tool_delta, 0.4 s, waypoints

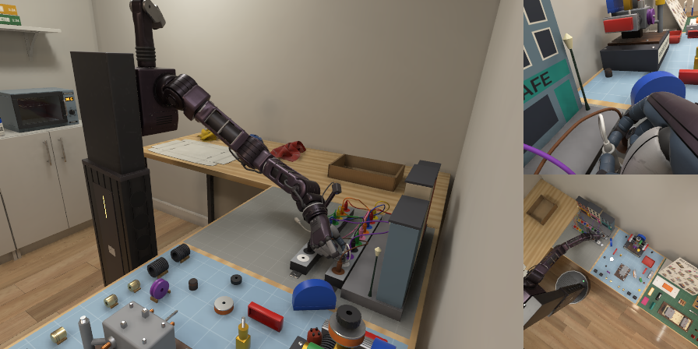R 215 443 646, 69 65 -33, -43 -1 -90, 1, tips 15 30 90, 16 50 92, 5 38 52, -8 36 47, -18 35 43. Base. Camera 490, 1 35 94, 100 -3 0

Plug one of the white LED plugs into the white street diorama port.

R500500501500499500499t501513493i502488493m500500501r500500500l501499501 B500500500
